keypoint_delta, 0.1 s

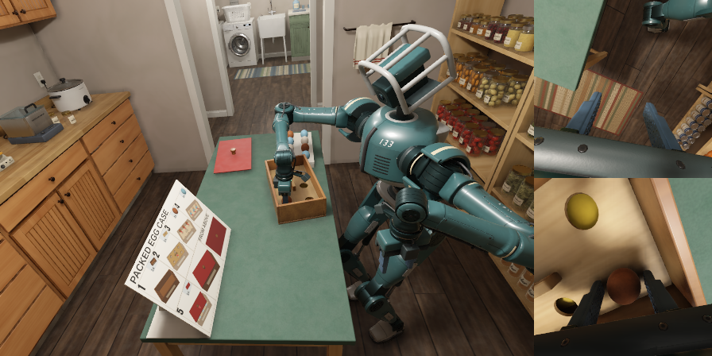R -1 783 915, -1 100 0, -12 0 -99, 56. L 268 660 481, 0 100 0, 99 0 14, 60. Base. Camera 839, -6 58 81, 99 10 0

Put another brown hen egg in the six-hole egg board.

R500487500 L500500500 B500500500
